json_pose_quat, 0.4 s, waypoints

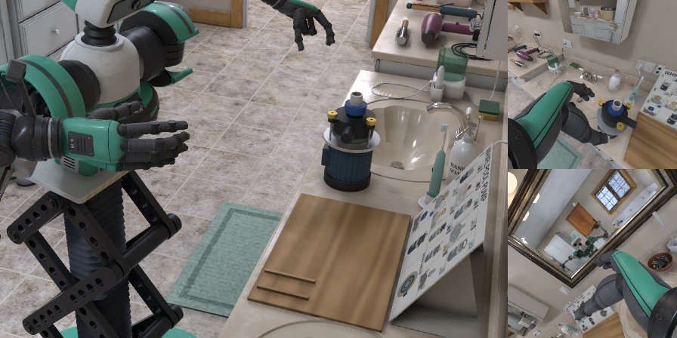R 426 -334 585, 31 95 -4, 95 -31 6, 96, tips 15 -12 123, 21 106 124, 4 106 125, -13 107 122, -28 104 102. L 271 570 384, 51 -26 -82, -46 -89 -1, 80, tips 15 1 125, 24 -94 126, 6 -94 126, -10 -40 66, -21 -39 59. Base. Camera 1015 -1106 1077, -41 75 -51, 87 50 4
{"right": {"position": [0.426, -0.334, 0.585], "rotation": [0.389, -0.570, -0.443, -0.572], "gripper": 0.096, "thumb": [0.015, -0.012, 0.123], "index": [0.021, 0.106, 0.124], "middle": [0.004, 0.106, 0.125], "ring": [-0.013, 0.107, 0.122], "little": [-0.028, 0.104, 0.102]}, "left": {"position": [0.271, 0.570, 0.384], "rotation": [0.069, 0.925, -0.228, 0.294], "gripper": 0.080, "thumb": [0.015, 0.001, 0.125], "index": [0.024, -0.094, 0.126], "middle": [0.006, -0.094, 0.126], "ring": [-0.010, -0.040, 0.066], "little": [-0.021, -0.039, 0.059]}, "base": [0.000, 0.000, 0.000]}

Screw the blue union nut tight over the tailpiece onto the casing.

{"done": true}
